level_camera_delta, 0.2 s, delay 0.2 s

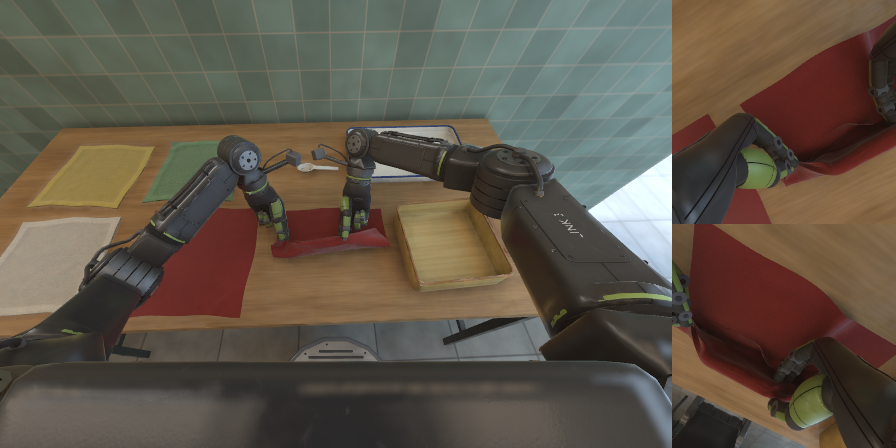R 22 529 301, -12 31 -94, 0 95 31, 24, tips 16 27 124, 23 62 124, 6 71 126, -10 42 58, -22 41 52. L -136 539 309, 22 66 -72, 3 -74 -67, 0, tips 15 -45 124, 24 -47 124, 7 -51 125, -10 -43 56, -22 -42 51. Base. Head 0 57. Camera 577, 0 84 54, 100 0 0

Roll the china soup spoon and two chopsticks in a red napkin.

R500502511517500501509t499495500i501509501m501499499r500498507l501499507 L499505510505500500500t503473486i495512494m498513493r500500500l501501500
